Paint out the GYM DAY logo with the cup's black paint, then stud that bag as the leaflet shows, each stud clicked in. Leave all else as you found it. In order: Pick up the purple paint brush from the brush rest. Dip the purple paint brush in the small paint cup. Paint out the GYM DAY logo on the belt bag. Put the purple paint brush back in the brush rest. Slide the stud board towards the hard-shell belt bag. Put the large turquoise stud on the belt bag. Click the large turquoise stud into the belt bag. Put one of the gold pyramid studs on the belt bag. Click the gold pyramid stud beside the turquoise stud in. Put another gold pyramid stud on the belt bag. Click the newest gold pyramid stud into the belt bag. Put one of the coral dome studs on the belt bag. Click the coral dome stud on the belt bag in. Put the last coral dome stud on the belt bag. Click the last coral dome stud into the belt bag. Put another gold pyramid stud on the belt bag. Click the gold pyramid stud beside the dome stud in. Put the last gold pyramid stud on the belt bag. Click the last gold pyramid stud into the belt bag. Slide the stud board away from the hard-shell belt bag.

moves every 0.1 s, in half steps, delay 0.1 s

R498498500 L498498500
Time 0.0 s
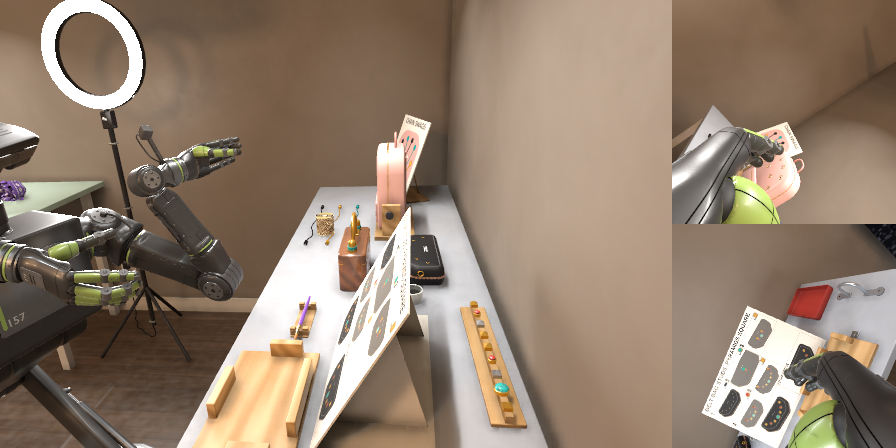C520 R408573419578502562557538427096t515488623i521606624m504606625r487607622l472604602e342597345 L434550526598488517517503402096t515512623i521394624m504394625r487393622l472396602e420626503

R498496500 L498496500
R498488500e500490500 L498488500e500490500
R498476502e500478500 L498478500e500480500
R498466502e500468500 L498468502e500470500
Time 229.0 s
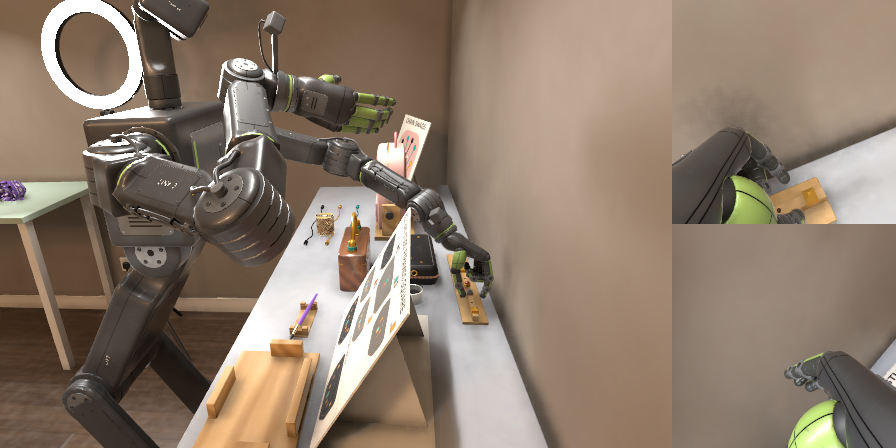C520 R510517463556502583576538448096t515488623i521606624m504606625r487607622l472604602e470541372 L568630476495593463401500513016t515475624i515432625m506457574r490460566l479460559e497565554

L498500498
L498506486
L498514474
L498518474
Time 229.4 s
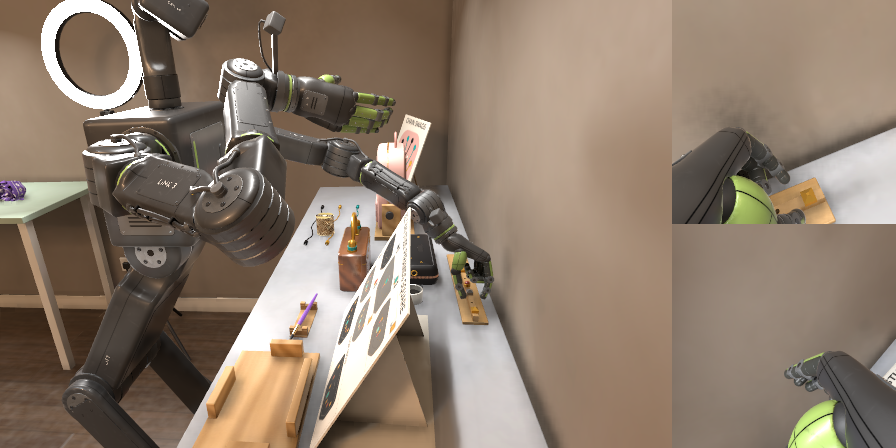C520 R510517463556502583576538448096t515488623i521606624m504606625r487607622l472604602e470541372 L568632474495593463401500513016t515475624i515432625m506457574r490460566l479460559e497566551

L498516482
L498516492
L498514498
L498508500
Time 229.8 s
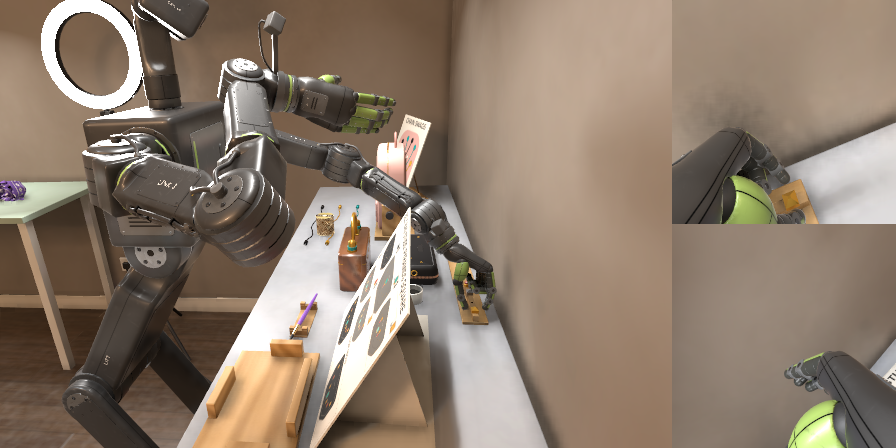C520 R510517463556502583576538447096t515488623i521606624m504606625r487607622l472604602e470541372 L568636471495593463401500513016t515475624i515432625m506457574r490460566l479460559e497569548

hold
hold
hold
Lt500495500i500505500
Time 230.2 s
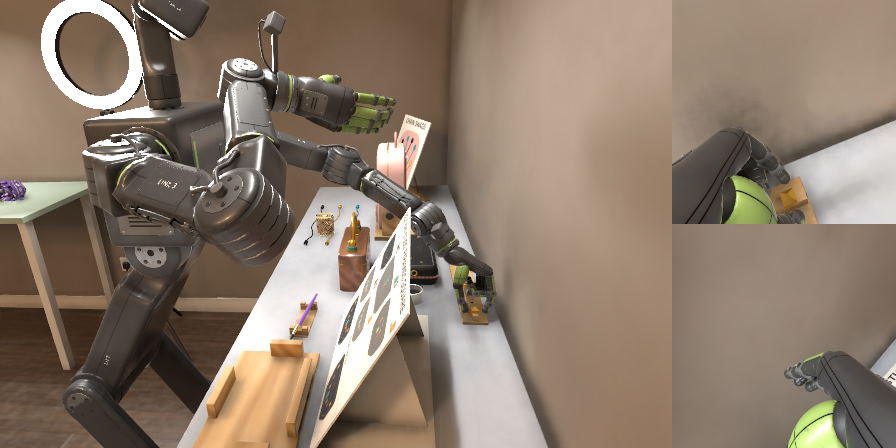C520 R510517463556502583576538448096t515488623i521606624m504606625r487607622l472604602e470541372 L568637471495593463401500513016t515475624i515432625m506457574r490460566l479460559e497569548

hold
Lt500495500i500505500
Lt500496500i500506500
Lt500496500
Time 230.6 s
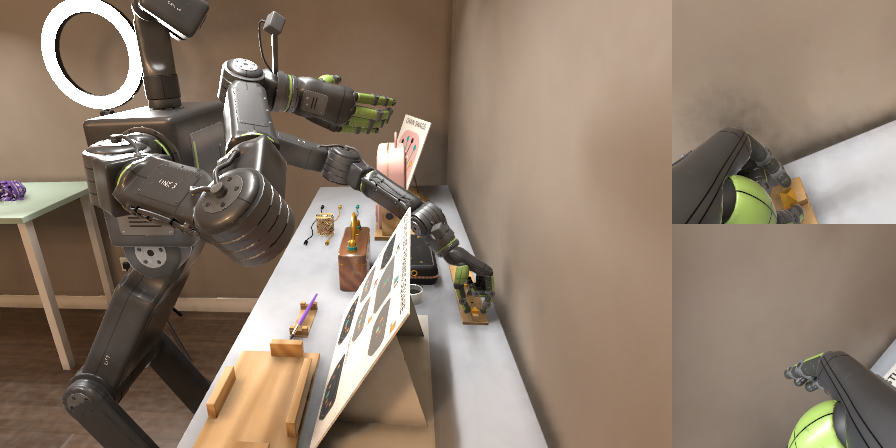C520 R510517463556502583576538448096t515488623i521606624m504606625r487607622l472604602e470541372 L568637471495593463401500513008t515470624i515437626m506457574r490460566l479460559e497569548

Lt500496500i501506500
Lt500499500i501502500
Lt500495498i501506498r500500499
Lt500491497i501510496m500500497r500500497l500500498
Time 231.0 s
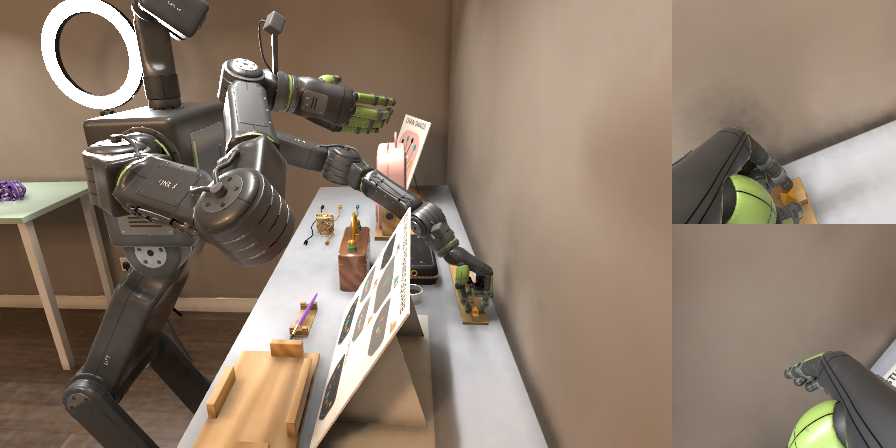C520 R510517463556502583576538448096t515488623i521606624m504606625r487607622l472604602e470541372 L568637471495593463401500513004t515468625i516441626m506457574r490460566l479460559e497569548

Lt501488496i501511496
L496488502m500500497r500500497l501500497
L496468504t502488496m500500497r500500497e506480510
L494446510m500500497r500500497l501499498e508468522
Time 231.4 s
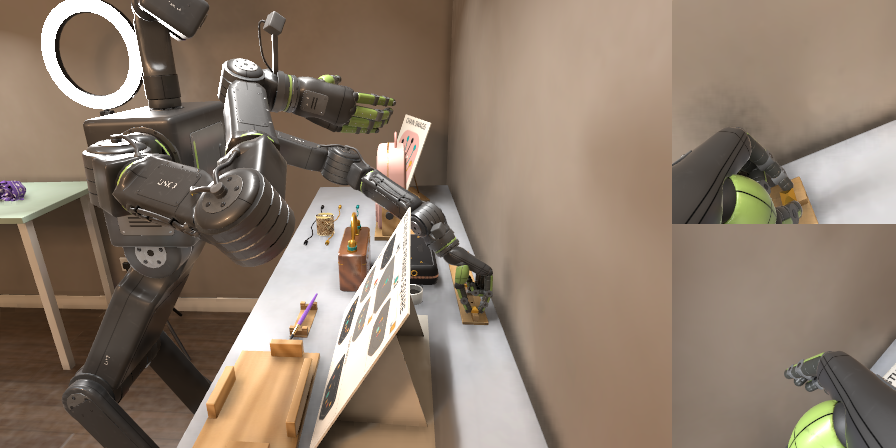C520 R510517463556502583576538448096t515488623i521606624m504606625r487607622l472604602e470541372 L567635471495593463401500513003t515467624i516442625m506456571r490460563l479460556e498567549

L490428518i502511496m500500497r500500497l500500498
L482420528
L477424542t501489497m500500497r500499497l500500498
L469446560
